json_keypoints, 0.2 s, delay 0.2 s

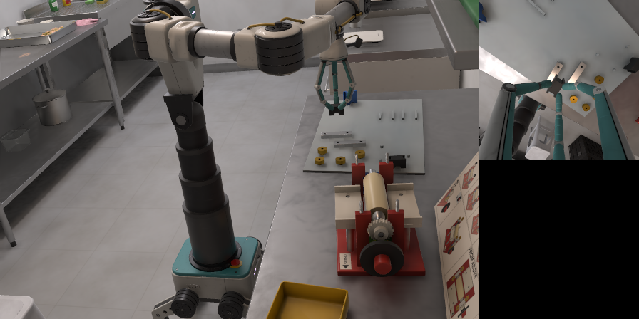R 470 -13 119, 0 -1 -100, 8 -100 1, 22, tips 0 -24 199, 10 8 199, -14 7 198. Base. Camera 590 -1459 727, -26 85 -46, 97 22 -13
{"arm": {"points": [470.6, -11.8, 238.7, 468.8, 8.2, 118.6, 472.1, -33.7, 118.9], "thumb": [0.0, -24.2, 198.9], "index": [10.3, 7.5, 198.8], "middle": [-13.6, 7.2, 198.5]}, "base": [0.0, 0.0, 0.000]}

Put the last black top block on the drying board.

{"arm": {"points": [453.1, 72.6, 181.1, 452.2, 85.8, 61.1, 454.2, 59.0, 61.1], "thumb": [0.0, -16.2, 197.4], "index": [8.1, 0.7, 197.1], "middle": [-12.9, 2.6, 197.5]}, "base": [0.1, 0.0, 0.000]}
